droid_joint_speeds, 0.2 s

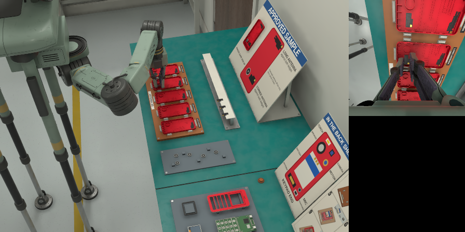R joints 69 104 -74 136 -70 94 -24, 539 2 37, 0 -5 -100, 100 6 0, 13. Torso joints 550. Base. Camera 423 -1399 1203, 9 71 -70, 98 -17 -5

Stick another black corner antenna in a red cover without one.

[0.00, 0.00, 0.00, 0.00, 0.00, 0.00, 0.00, 0.81, 0.000, 0.000, 0.000, 0.00]
